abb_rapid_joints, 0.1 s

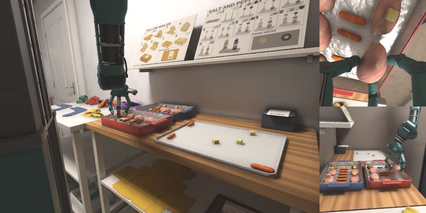R joints -83 29 77 -32 -91 -112, 184 479 76, -10 5 -99, -98 -20 9, 59, tips 0 -35 153, 33 19 153, -35 20 152. Torso joints 777. Base. Camera -15 -389 270, 45 87 -19, 88 -46 -5
MoveAbsJ [-82.8,29.2,77.4,-32.0,-90.8,-112.1], vmax, fine, tool0;
g_MoveTo 58.8;
Set_thumb [0.0,-35.3,152.8];
Set_index [32.8,18.9,152.5];
Set_middle [-34.6,20.0,152.4];
Set_torso [776.7];
Set_base [0.0,0.0,0.0];

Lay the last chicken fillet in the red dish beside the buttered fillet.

MoveAbsJ [-84.3,29.2,75.4,-32.5,-87.0,-117.8], vmax, fine, tool0;
g_MoveTo 44.1;
Set_thumb [0.0,-31.0,151.8];
Set_index [27.8,16.5,151.7];
Set_middle [-29.4,16.5,151.4];
Set_base [-0.1,0.0,0.0];
